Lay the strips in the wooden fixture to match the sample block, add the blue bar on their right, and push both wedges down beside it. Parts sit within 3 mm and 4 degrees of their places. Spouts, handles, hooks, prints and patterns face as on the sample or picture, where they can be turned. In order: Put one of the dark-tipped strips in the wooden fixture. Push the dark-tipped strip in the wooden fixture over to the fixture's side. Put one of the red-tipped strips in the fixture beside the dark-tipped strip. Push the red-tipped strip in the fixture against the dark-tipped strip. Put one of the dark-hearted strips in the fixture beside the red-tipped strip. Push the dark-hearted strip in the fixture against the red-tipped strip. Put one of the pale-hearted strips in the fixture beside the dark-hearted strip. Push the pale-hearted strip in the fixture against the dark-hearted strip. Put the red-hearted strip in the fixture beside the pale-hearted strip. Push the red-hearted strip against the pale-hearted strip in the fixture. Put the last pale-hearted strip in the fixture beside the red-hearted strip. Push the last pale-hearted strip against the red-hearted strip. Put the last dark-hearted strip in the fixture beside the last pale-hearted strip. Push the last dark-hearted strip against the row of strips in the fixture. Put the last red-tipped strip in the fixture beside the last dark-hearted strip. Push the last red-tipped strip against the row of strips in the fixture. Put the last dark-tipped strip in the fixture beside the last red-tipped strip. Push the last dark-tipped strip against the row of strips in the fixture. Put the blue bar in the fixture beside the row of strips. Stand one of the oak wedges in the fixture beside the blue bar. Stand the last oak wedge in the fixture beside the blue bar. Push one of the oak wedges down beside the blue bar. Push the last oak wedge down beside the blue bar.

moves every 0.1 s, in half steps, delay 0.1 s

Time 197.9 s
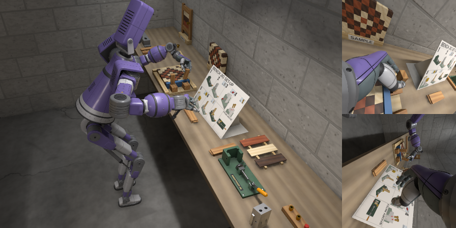C536 R533731584574562527466500594043t515518625i524576626m506576625r490541566e442684521 L528746721509550414406476476014t515474624i515436625m506455563r490458556e432745747

L500522500497500501500
L500520500
L501514503498498499500
L501510504
L501506504
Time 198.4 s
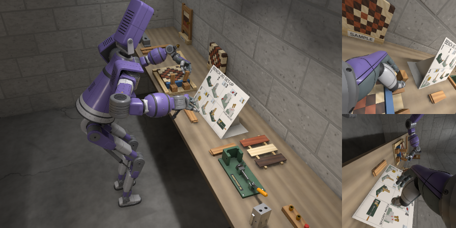C536 R533731584574562527466500594043t515518625i524576626m506576625r490541566e442684521 L529751721509549413406475476014t515474624i515436625m506455563r490458556e431747745

L501508503
L504506501
L506506502
hold
hold
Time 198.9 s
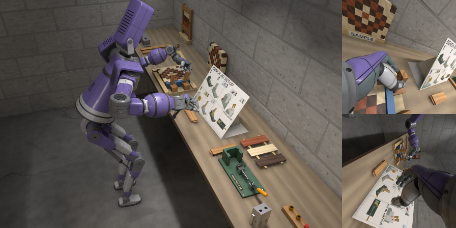C536 R533731584574562527466500594043t515518625i524576626m506576625r490541566e442684521 L529752722510549413406475475014t517475624i515436625m506455563r490458556e431747745

hold
L499500502501504498500
L499498504499506496500
L499496504501506492500
L499496502503502491500t500467487m500500499r500499499
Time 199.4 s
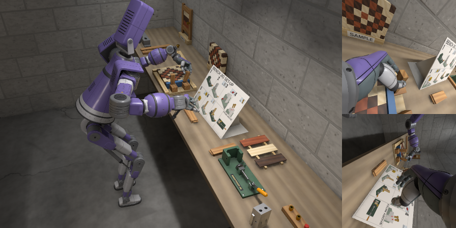C536 R533731584574562527466500594043t515518625i524576626m506576625r490541566e442684521 L529752723509549413405476478014t518474624i515436625m506455563r490458556e432747745

L496496499506500487500
L494498498508500484500
L492498497506500481500
L489502496506500481500
L487502496508500484500
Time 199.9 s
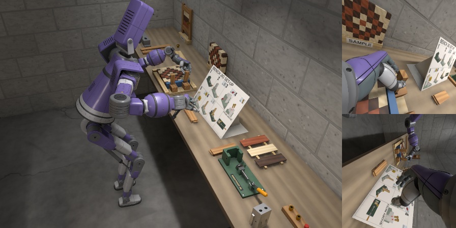C536 R533731584574562527466500594043t515518625i524576626m506576625r490541566e442684521 L528751723514551415403489478014t516474624i515436625m506455562r490457555e428749744

L489504496508500484500
L491506497505500485500
L491506495504502489500
L495508496504502493500
L496508499
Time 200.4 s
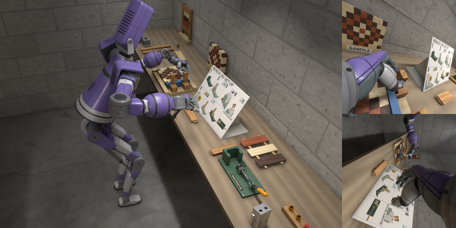C536 R533731584574562527466500594043t515518625i524576626m506576625r490541566e442684521 L526752722521554418403504478014t515474624i515436625m506455562r490457555e422752742

L498508499500500500500
hold
hold
L500502500501498503500
L500496500501498504500
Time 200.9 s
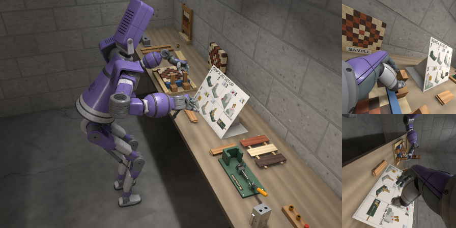C536 R533731584574562527466500594043t515518625i524576626m506576625r490541566e442684521 L525752721522554419403507478014t516474624i515436625m506455562r490457555e422753742

L500496500499498508500
L501496498500498513500
hold
L500498500501500504500
hold
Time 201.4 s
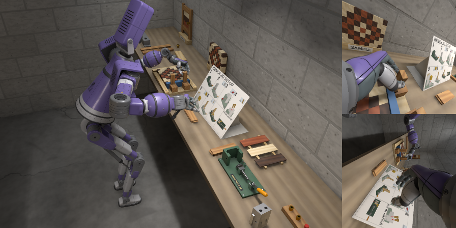C536 R533731584574562527466500594043t515518625i524576626m506576625r490541566e442684521 L525751721520556419403501476014t515474624i515436625m506455562r490457555e422751743

hold
L501502498
L501506498
L501510498
L500512500
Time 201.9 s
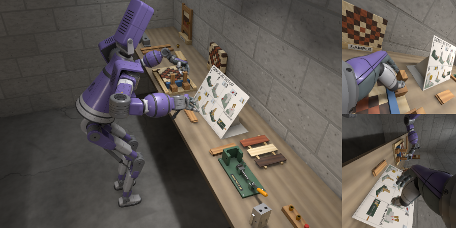C536 R533731584574562527466500594043t515518625i524576626m506576625r490541566e442684521 L525752721520556419403500476014t515474624i515436625m506455562r490457555e423751743

L500514500
hold
hold
hold
L498514499
L498516499
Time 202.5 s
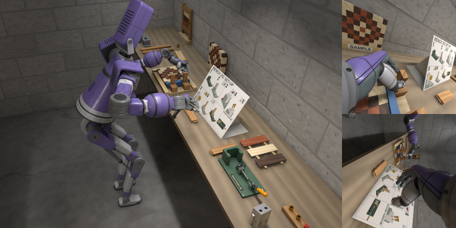C536 R533731584574562527466500594043t515518625i524576626m506576625r490541566e442684521 L525752721520555419403501476014t516474624i515436625m506455562r490457555e422751743

L500518500499502502500
L500520500
L498520499
L498522499
hold
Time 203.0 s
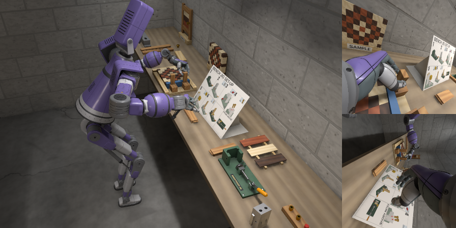C536 R533731584574562527466500594043t515518625i524576626m506576625r490541566e442684521 L525753721520554418403501477014t518474624i515436625m506455562r490457555e423752743

Lt498468487
L499520497
hold
hold
Lt496468487
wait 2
L498514499501500503500t497483495i503517494
L500510500t501500500i500501500
L500506500t500501500i500499500
L499498502500500500500t500501500i500499500
L498482506t499501500i500499500
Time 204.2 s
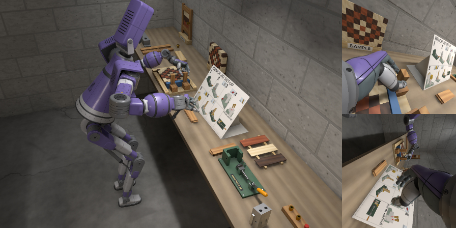C536 R533731584574562527466500594043t515518625i524576626m506576625r490541566e442684521 L525753721520555419403500477016t519476624i515434626m506455562r490457555e422752743

L497468509t500502500i500498500
L497452516t498507500i500491500m500501504r500502504
L496446520t497507500i500490500m500501506r500501505
L496448518t497505500i500493500m500499507r500501506
L496464511t498501500m500500506r500501506
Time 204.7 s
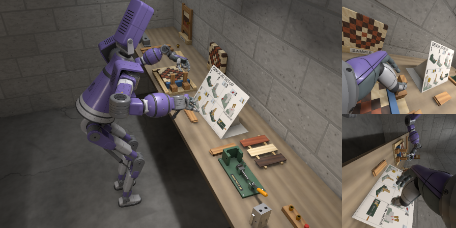C536 R533731584574562527466500594043t515518625i524576626m506576625r490541566e442684521 L525744724520555419403501477026t517482624i515426626m506456566r490458559e423748746

L498480506m500500506r500501505
Lr500501504
hold
hold
Lt504498501i500496500m500500501
Lt527485499i501478498m499501515r500501507
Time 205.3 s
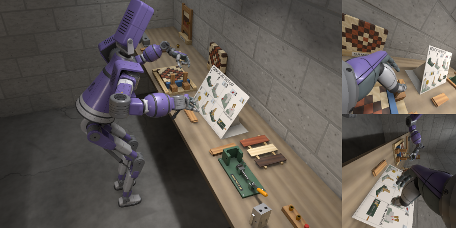C536 R533731584574562527466500594043t515518625i524576626m506576625r490541566e442684521 L524739726520555419403501477028t516483624i515424626m506456574r490460566e424746748

Lt548463486i505456489m497472546r498492533
Lt549443469i508448480m497419545r495451553
Lt523434456i509459478m499398515r492406532
Lt496446461i508475482m501421487r492404498
Lt485468476r498439477
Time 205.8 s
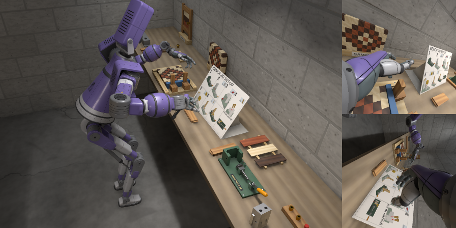C536 R533731584574562527466500594043t515518625i524576626m506576625r490541566e442684521 L524739726520554419403501477037t573429598i522369609m503387626r485416621e424746748

Lt488487491i502494494m500488490
Lt492496499i501497496m500493493
L503502499501502498500
L505504497504506493500i500498497
L506506496510512489500t499499500i500499498r500500499
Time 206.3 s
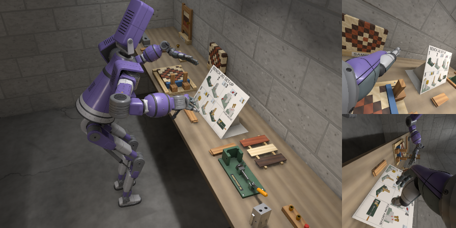C536 R533731584574562527466500594043t515518625i524576626m506576625r490541566e442684521 L524739726520555419403501477029t556397575i527357598m504348603r482355598e424746748

L509510492513520485500i500499498
L509512491516524482500
L509514491518524478500
L506514489520524477500
L504514487520526479500
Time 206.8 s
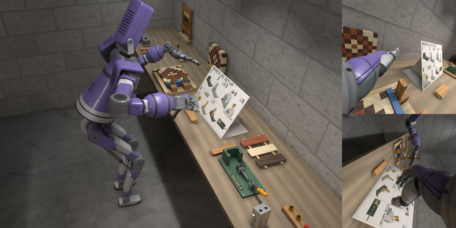C536 R533731584574562527466500594043t515518625i524576626m506576625r490541566e442684521 L526742724515562423402517495028t555396575i527359600m504347602r482355597e429747746

L502512488520526479500
L498512487520526479500
L495514484520526479500
L493514483518526478500
L489514482518526478500
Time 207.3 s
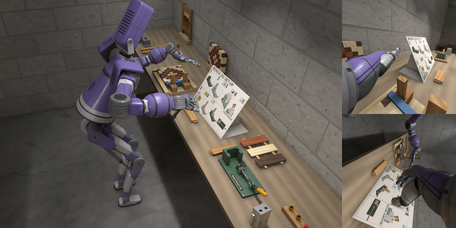C536 R533731584574562527466500594043t515518625i524576626m506576625r490541566e442684521 L526746721511573432409534523028t555396575i527359600m504347602r482355597e433747744

L484514480520526477500
L478514478520526477500
L472514478520526479500
L466514474517526480500
L459514472517524480500
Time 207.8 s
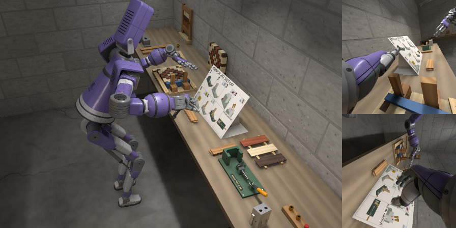C536 R533731584574562527466500594043t515518625i524576626m506576625r490541566e442684521 L521750716512582444426545550028t555396575i527359600m504347602r482355597e433749743

L453514470520526479500
L451514471520526479500
L453516472518526478500
L453518472517524480500
L463522477513520485500
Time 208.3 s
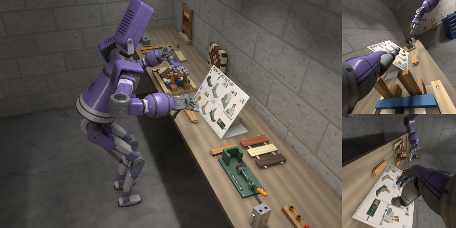C536 R533731584574562527466500594043t515518625i524576626m506576625r490541566e442684521 L510754708517588456449546573028t555396575i527359600m504347602r482355597e425751743

L476528484509514491500
L488524492504508495500
L495514496
L500502500500500500500
hold
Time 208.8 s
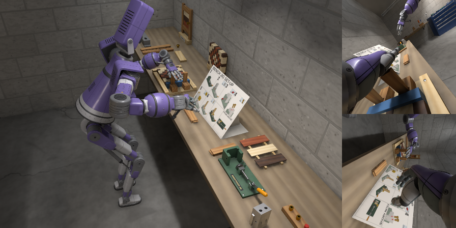C536 R533731584574562527466500594043t515518625i524576626m506576625r490541566e442684521 L504760705520590460461544581028t555396575i527359600m504347602r482355597e420753742

hold
hold
L500518500
L501532498
L499534497
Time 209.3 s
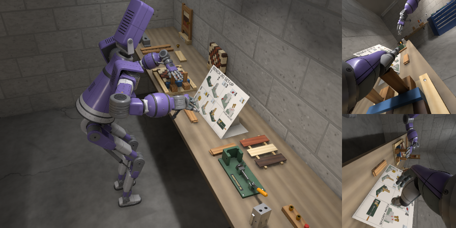C536 R533731584574562527466500594043t515518625i524576626m506576625r490541566e442684521 L504761705519590461461544581028t555396575i527359600m504347602r482355597e420754741

L499528497
L499524497t501500500
L499526496
L499532497t501500499
L501538498t498499500
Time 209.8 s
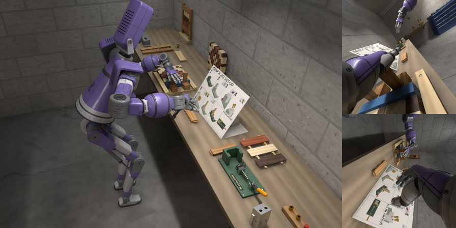C536 R533731584574561527466500594043t515518625i524576626m506576625r490541566e442684521 L504766704520590461461544581029t557397575i527359600m504347602r482355597e418755740

L502542501
L499542502
L499542502t500500499
L500540500
L500534500t499500500
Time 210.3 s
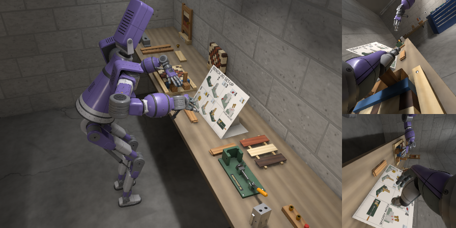C536 R533731584574562527466500594043t515518625i524576626m506576625r490541566e442684521 L503771704521590462461543581028t556396574i527359600m504347602r482355597e417756739

Lt499500500
hold
Lt499500500
L502524501
L501528503t501500500
L499534502t500500501
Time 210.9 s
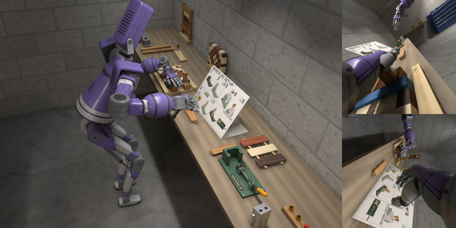C536 R533731584574561527466500594043t515518625i524576626m506576625r490541566e442684521 L504772704521590462461543581028t555396574i527359600m504347602r482355597e417757738

L500536500t498499500
L500536500t499500500
Lt499500500
L500526500t499499500
Lt501500500
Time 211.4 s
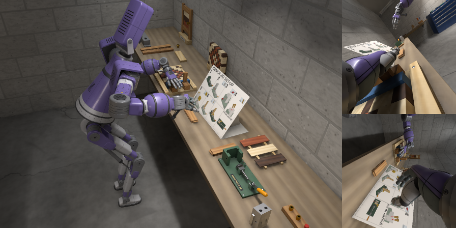C536 R533731584574561527466500594043t515518625i524576626m506576625r490541566e442684521 L503775704521590462461543581028t554396574i527359600m504347602r482355597e417757737

Lt499499500
L502520501t501500500
L500506500
L500488500t501501500
L494460498
L492434497
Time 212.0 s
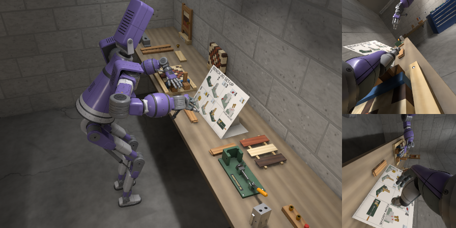C536 R533731584574562527466500594043t515518625i524576626m506576625r490541566e442685521 L503774704520590462461543581028t556396574i527359600m504347602r482355597e417757738

L511432504t500499500
L540444513
L568460523
L584474528t497499500
L585484528t494498500
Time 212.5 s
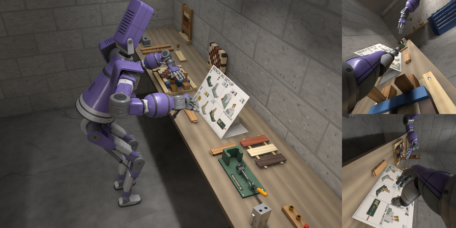C536 R533731584574562527466500594043t515518625i524576626m506576625r490541566e442684521 L510760706519590460461544581029t557397574i527359600m504347602r482355597e426752741

L574492525t498499500
L551506517t495498500
L530514512t503501500
L513514504t500500501
Lt502501500
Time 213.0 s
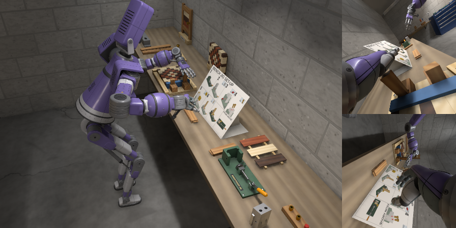C536 R533731584574562527466500594043t515518625i524576626m506576625r490541566e442684521 L526759712519590460461544581027t553395574i527359600m504347602r482355597e442747740

hold
Lt498499500
L500502500t499500500
L502516501t501500500
L503532499
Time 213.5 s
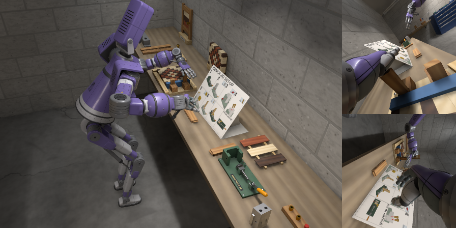C536 R533731584574562527466500594043t515518625i524576626m506576625r490541566e442684521 L527760712519590460461544581028t554395574i527359600m504347602r482355597e442747740

L501536496
L499532497
L498526499
L498526499500500500500
L496532499
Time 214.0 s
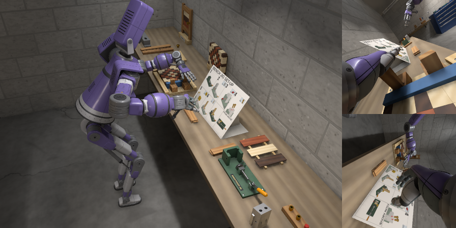C536 R533731584574561527466500594043t515518625i524576626m506576625r490541566e442684521 L527766711520590461461544581028t556396574i527359600m504347602r482355597e442749738

L496540501
L497544501
L499548502
L499550502
L499550502
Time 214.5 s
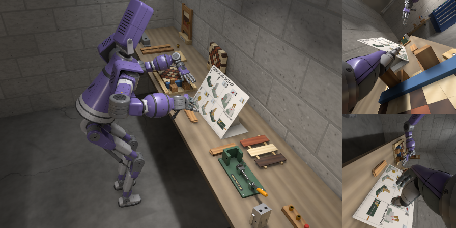C536 R533731584574561527466500594043t515518625i524576626m506576625r490541566e442684521 L527770711521590462461543581028t556396574i527359600m504347602r482355597e440750737

L499548502
L499546502t499500500
L498540499
Lt498500500
hold
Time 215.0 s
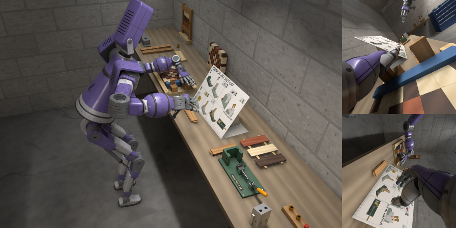C536 R533731584574561527466500594043t515518625i524576626m506576625r490541566e442684521 L526774711521590462461543581028t555396574i527359600m504347602r482355597e440751736

Lt498500500
Lt502501500
L500534500t503501500
L500538500t501500500
Lt499499500
L498534499t499499500
hold
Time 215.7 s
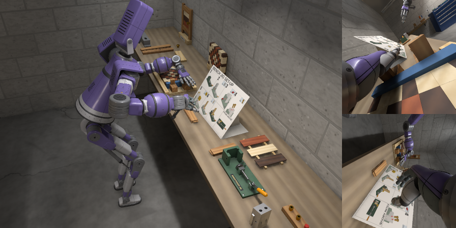C536 R533731584574561527466500594043t515518625i524576626m506576625r490541566e442684521 L527775711522590462462544581029t556396574i527359600m504347602r482355597e440751736

Lt499499500
L500528500t499500500
L500512500
L500488500t500500501
L496452499t497499500
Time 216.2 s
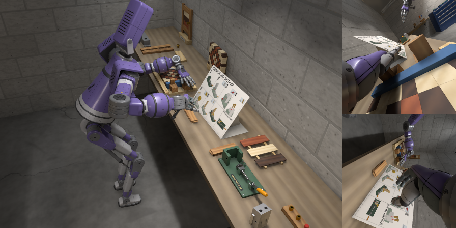C536 R533731584574561527466500594043t515518625i524576626m506576625r490541566e442684521 L526775711521590462461543581030t558397574i527359600m504347602r482355597e440752736

L491416497498500499500t497499500
L479402493t499500500
L473406491
L477424492500500500500t501500500
L485452495
